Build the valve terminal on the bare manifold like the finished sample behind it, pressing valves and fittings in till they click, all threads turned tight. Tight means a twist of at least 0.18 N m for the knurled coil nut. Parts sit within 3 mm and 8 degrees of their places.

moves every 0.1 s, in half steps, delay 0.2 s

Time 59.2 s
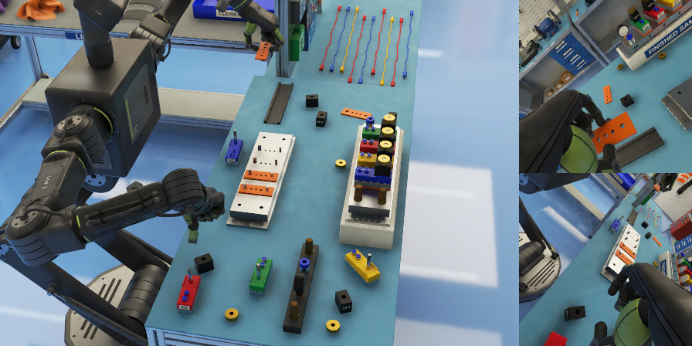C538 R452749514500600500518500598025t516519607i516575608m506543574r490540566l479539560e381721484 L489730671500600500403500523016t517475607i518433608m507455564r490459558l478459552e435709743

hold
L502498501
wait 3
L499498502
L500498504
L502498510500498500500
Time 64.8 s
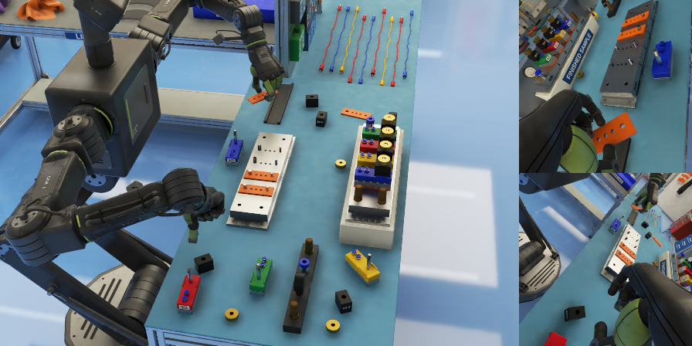C538 R452749514500600500518500598025t516519607i516575608m506543574r490540566l479539560e381721484 L489761659499600501454499589016t517475607i518433608m507455564r490459558l478459552e437709743

L500498500
hold
hold
L502498501
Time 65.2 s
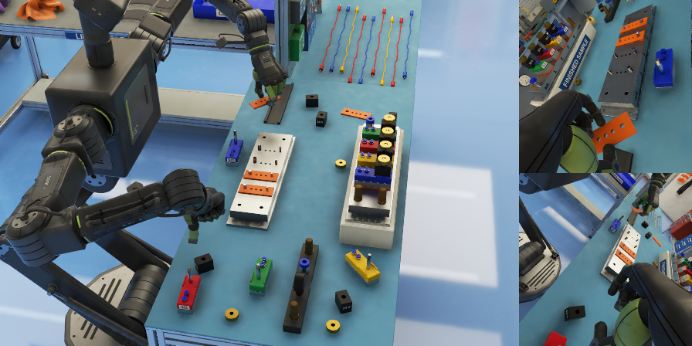C538 R452749514500600500518500598025t516519607i516575608m506543574r490540566l479539560e381721484 L490761657500600500455500589016t517475607i518433608m507455564r490459558l478459552e438706742

L501498503
L502498505500498500500
L503496508500494500500
L502496510500492500500
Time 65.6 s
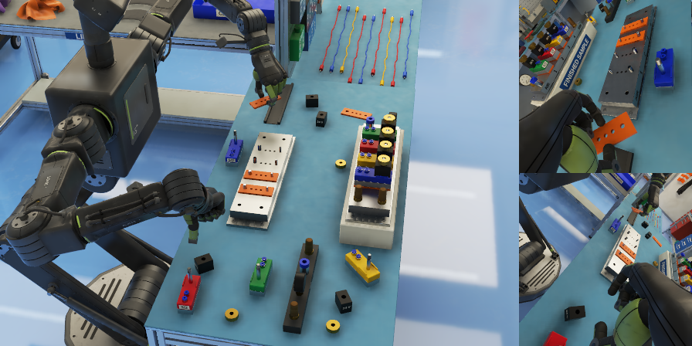C538 R452749514500600500518500598025t516519607i516575608m506543574r490540566l479539560e381721484 L490761657500600500454500589016t517475607i518433608m507455564r490459558l478459552e438707742

L503496513500492500500e488502507
L504494515501490498500e486502506
L503494517500488500500e485508508
L503494517500488500500e488512507
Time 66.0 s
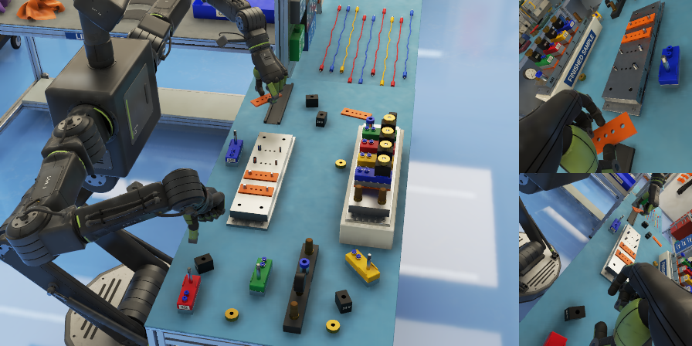C538 R452749514500600500518500598025t516519607i516575608m506543574r490540566l479539560e381721484 L491761660500600500448500585016t517475607i518433608m507455564r490459558l478459552e436708743

L505494518500486500500e488512507
L504494520500486500500e486512506
L504494520500484500500e486514506
L504494520501484498500e485516508
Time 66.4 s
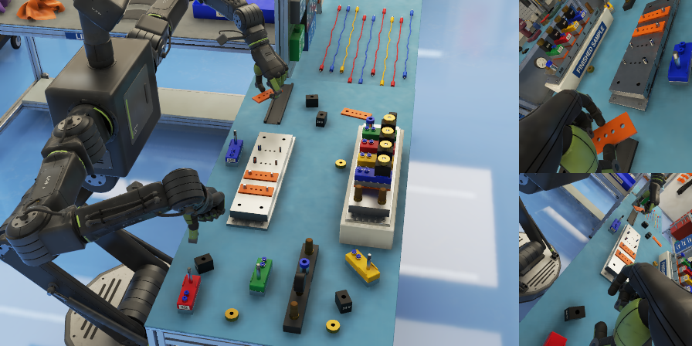C538 R452749514500600500518500598025t516519607i516575608m506543574r490540566l479539560e381721484 L492760664500600499439500580016t517475607i518433608m507455564r490459558l478459552e432711745

L503496517501484498500
L503496517500482500500e491518505
L503496517502482501500e490514506
L504494515502482501500e493514505
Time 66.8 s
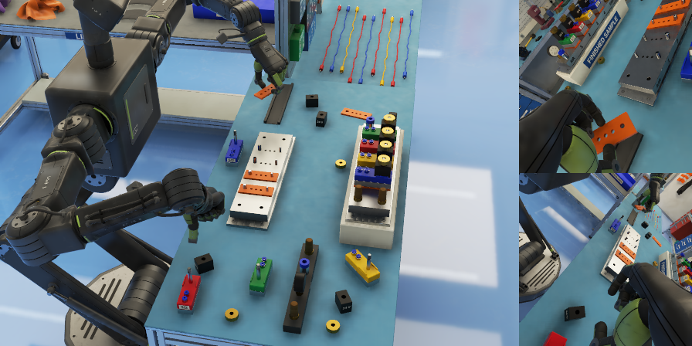C538 R452749514500600500518500598025t516519607i516575608m506543574r490540566l479539560e381721484 L492759668501600500429501571016t517475607i518433608m507455564r490459558l478459552e430715746

L503496513500478500500e491506505
L503496513500474500500i501505497r499499499e491484500
L505496509500476500500e499504502
L504498506500484500500e512546499
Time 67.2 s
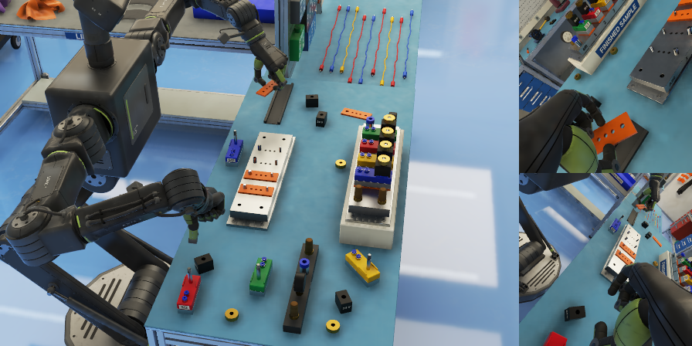C538 R452749514500600500518500598025t516519607i516575608m506543574r490540566l479539560e381722484 L493758672501600500418501558016t517475607i518433608m507455564r490458558l478459552e428716747

Re499500502 L502498505500492500500e513568500
L502498501500496500500e521566495
L503496495501492498500e521544493
L501498494503488499500e522524491
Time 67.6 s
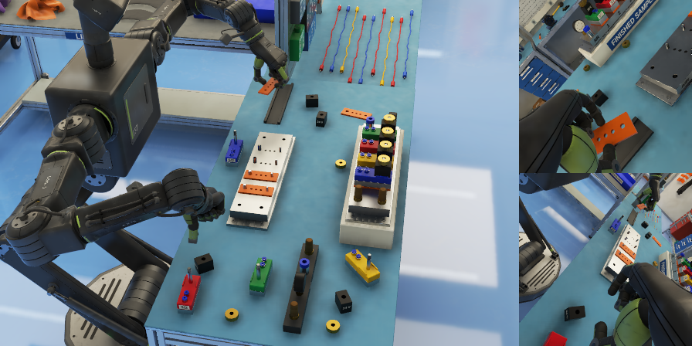C538 R452749514500600500518500598025t516519607i516575608m506543574r490540566l479539560e381722484 L494758672500600499414501551016t517475607i518433607m507455564r489458557l478459552e431728746

L503496495502486501500e522514491
L504494491500486500500e525514490
L504494487500486500500e531516486
L506494483500486500500e534510486
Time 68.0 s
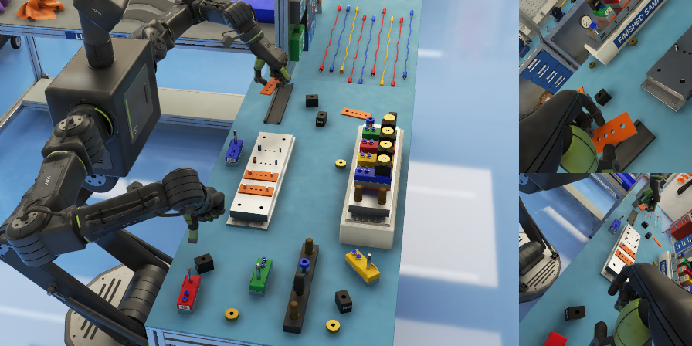C538 R452749514500600500518500598025t516519607i516575608m506543574r490540566l479539560e381722484 L494757671501600500409500541016t517475607i518433607m507455564r489458557l478459552e436732745

L508490479500486500500e541506480
L507488477500486500500e541500480
L507486477501486498500e542496478
L508484475501486498500e542488478
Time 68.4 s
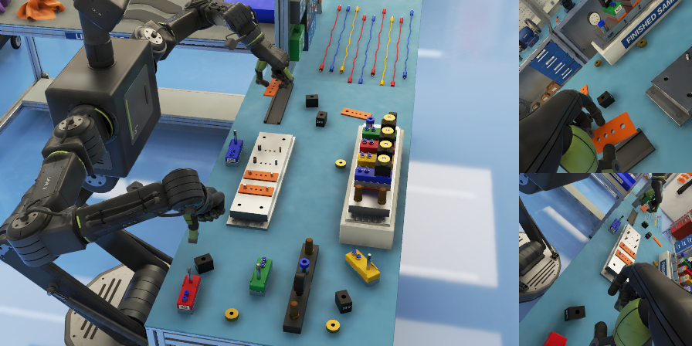C538 R452749514500600500518500598025t516519607i516575608m506543574r490540566l479539560e381722484 L496756667500600500405500531016t517475607i518433607m507455564r489458557l478459552e444733741

L508482475500484500500e542482478
L509478478500484500500e541478476
L509478478500484500500e538474477
L508476479500484500500e534464477
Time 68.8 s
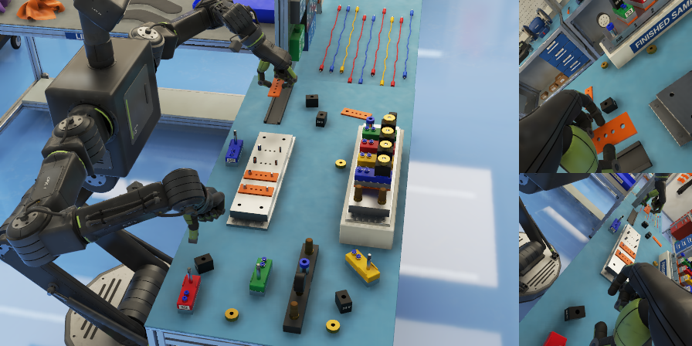C538 R452749514500600500518500598025t516519607i516575608m506543574r490540566l479539560e381722484 L498752662501600500402500519016t517475607i518433607m507455564r489458557l478459552e454730735

Re497492501 L508472484500482500500e529458478
L509472487500482500500e523456480
L509472491501482498500e519456480
L509468495501480498500e515452478
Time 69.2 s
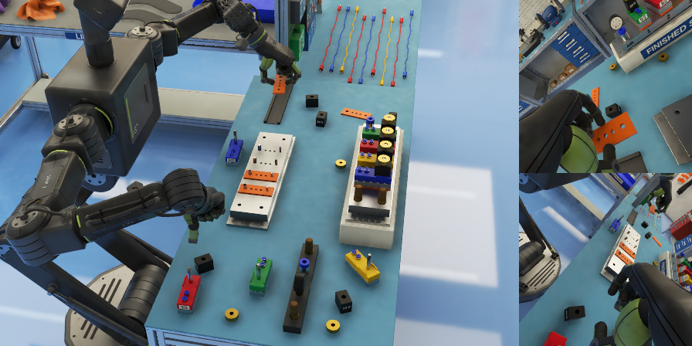C538 R452749514500600500518500598025t516519607i516575608m506543574r490540566l479539560e381721484 L500747658500600500400500506016t517475607i518433607m507455564r489458557l478459552e460721730

L508466497500478500500e512450481
L508464502500478500500e508454484
L509464504500478500500e503452486
L509464509500478500500e497452487
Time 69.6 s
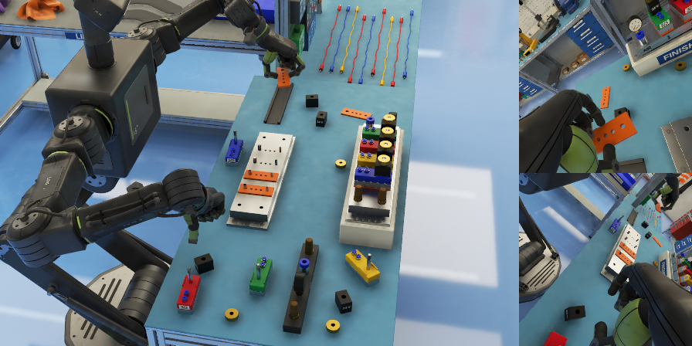C538 R452749514500600500518500598025t516519607i516575608m506543574r490540566l479539560e381722484 L502740657500600500401500490016t517475607i518433607m507455564r489458557l478459552e463711726

L508462511500478500500e495452488
L506462514500478500500e494458490
L505462516501478498500e491460491
L505464516501480498500e489460490
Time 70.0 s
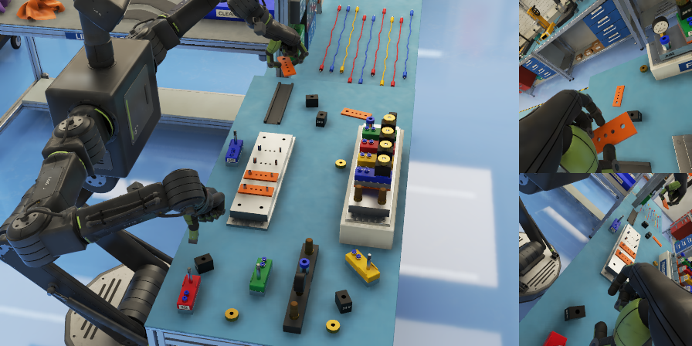C538 R452749514500600500518500598025t516519607i516575608m506543574r490540566l479539560e381722484 L504732659500600500404500473016t517475607i518433607m507455564r489458557l478459552e462701724

L503466517500480500500e488464492
L503466517500482500500e488468492
L503468517500484500500e490472493
L501472516500484500500e490474493
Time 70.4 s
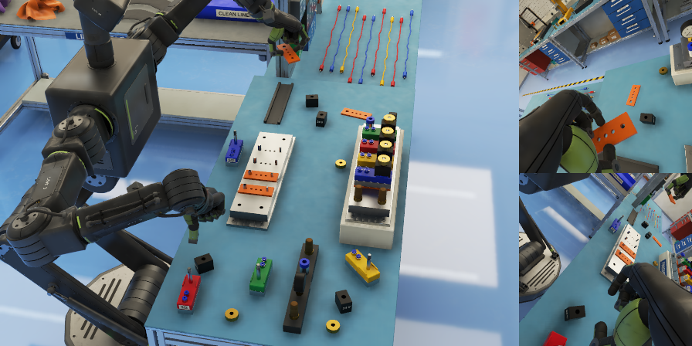C538 R452749514500600500518500598025t516519607i516575608m506543574r490540566l479539560e381722484 L505725662500600500409500459016t517475607i518433607m507455564r489458557l478459552e459693722

L500476513500486500500e489478495
L498478513500490500500e491482496
L499480511501492498500e493486496
L500488509500494500500e495490497
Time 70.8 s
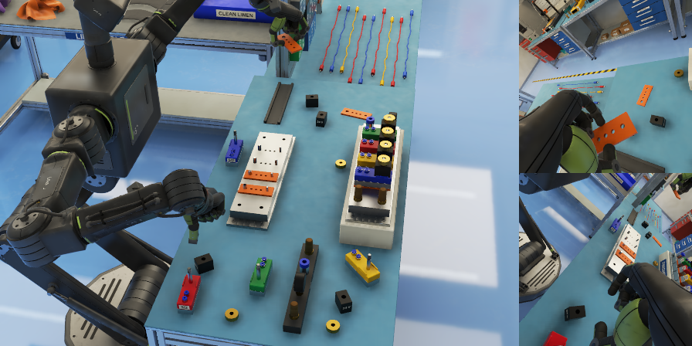C538 R452749514500600500518500598025t516519607i516575608m506543574r490540566l479539560e381722484 L505720664500600500413500450016t517475607i518433607m507455564r489458557l478459552e457688721

L499492506500496500500
hold
hold
hold
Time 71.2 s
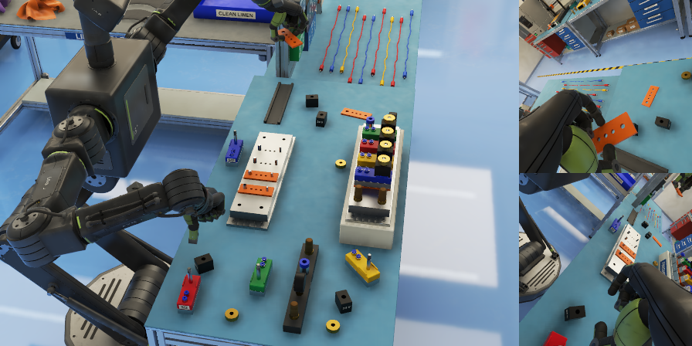C538 R452749514500600500518500598025t516519607i516575608m506543574r490540566l479539560e381722484 L505718665500600500415500447016t517475607i518433607m507455564r489458557l478459552e456686720

L494516486500492500500e504486487
L487534467500484500500e507470468
L482550451500476500500e512458448
L478564440498472499500e523462431
L476572432498468499500e527460413
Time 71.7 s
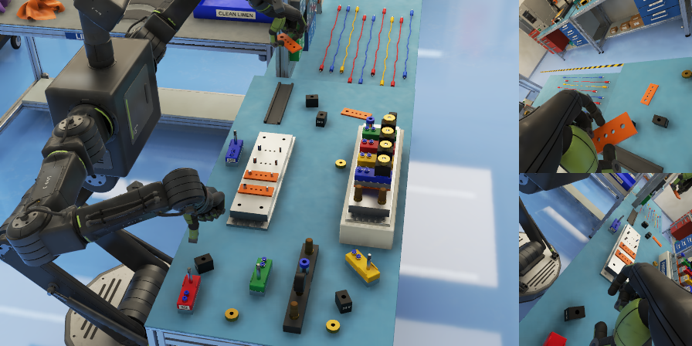C538 R452749514500600500518500598025t516519607i516575608m506543574r490540566l479539560e381722484 L504723661500600500420500440016t517475607i518433607m507455564r489458557l478459552e458681714

L474578427498466499500e535470397
L475578425498464499500e544490392
L475578425498464499500e547508392
L474578427498464499500e542520392
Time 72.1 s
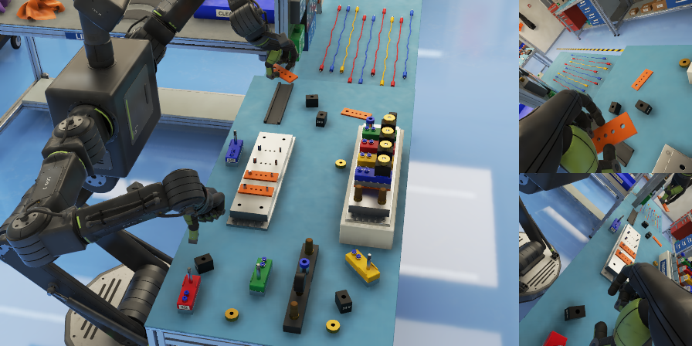C538 R452749514500600500518500598025t516519607i516575608m506543574r490540566l479539560e381722484 L499739645500600500437501422016t517475607i518433607m507455564r489458557l478459552e466675693

L473576429497466501500e537528393
L474572431497466501500
L477566437498470499500
L481556448498476499500i500505499
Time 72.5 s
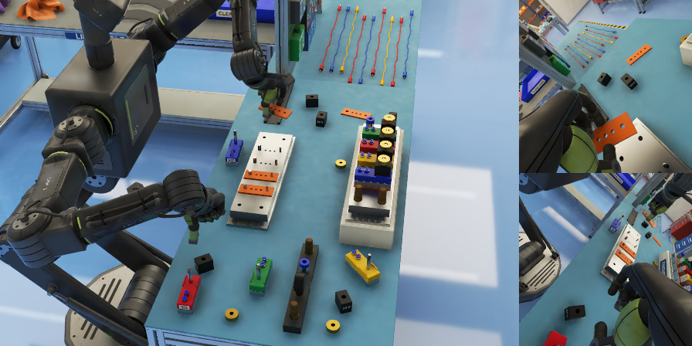C538 R452749514500600500518500598025t516519607i516575608m506543574r490540566l479539560e381721484 L494756628500600500460500408016t517475607i518433607m507455564r489458557l478459552e474681669

L486540462498482499500
L492520480498490499500
L496504496
hold
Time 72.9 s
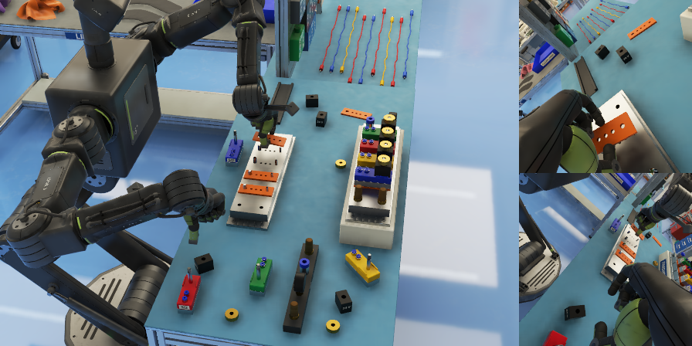C538 R452749514500600500518500598025t516519607i516575608m506543574r490540566l479539560e381722484 L491768617500600501477501403016t517475607i517433608m507455564r489458557l478459552e477687657

hold
hold
hold
hold
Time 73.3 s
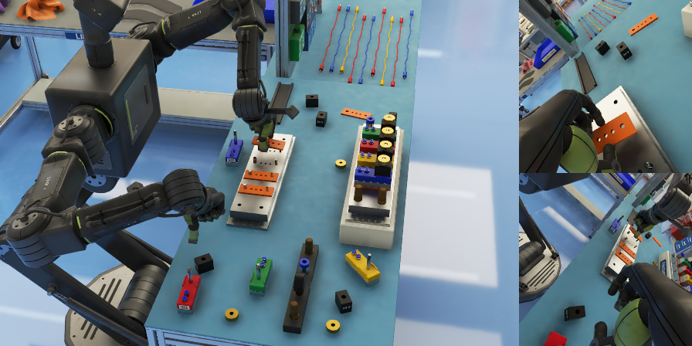C538 R452749514500600500518500598025t516519607i516575608m506543574r490540566l479539560e381722484 L490768617500600500477500403016t517475607i517433608m507455564r489458557l478459552e477687657

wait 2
L497498505496498498500
L499502506492496494500
L499504506491496491500e485476499
L500506509492496489500e462446481
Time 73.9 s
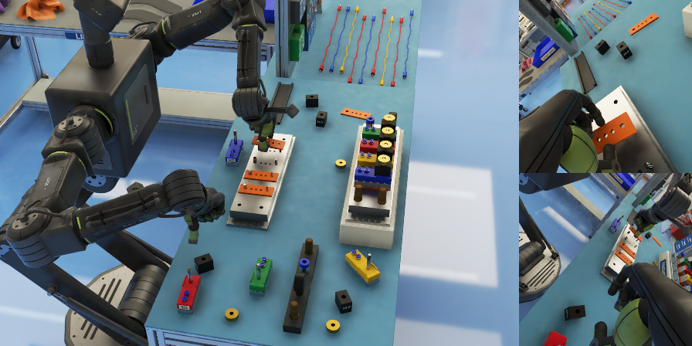C538 R452749514500600500518500598025t516519607i516575608m506543574r490540566l479539560e381722484 L491768617502600497478498402016t517475607i517433608m507455564r489458557l478459552e477687659

L500504509494496490500e461448476
L499506506e478474482
L500510504498500499500e492494489
L501510503e498500490
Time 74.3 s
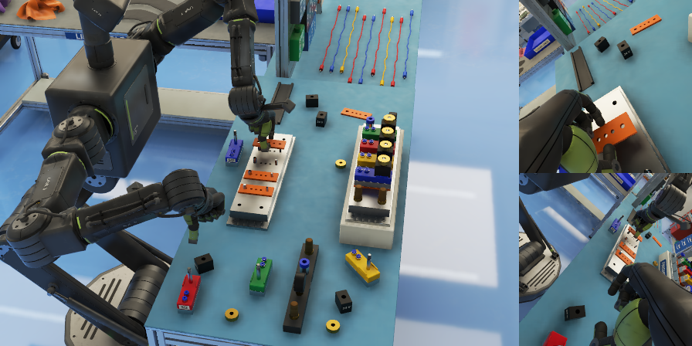C538 R452749514500600500518500598025t516519607i516575608m506543574r490540566l479539560e381722484 L491770618509599493481495402016t517475607i517433608m507455564r489458557l478459552e470678655

L498508504e498500490
L498510504e497500487
L498510504e497502487
L498510504e497502487
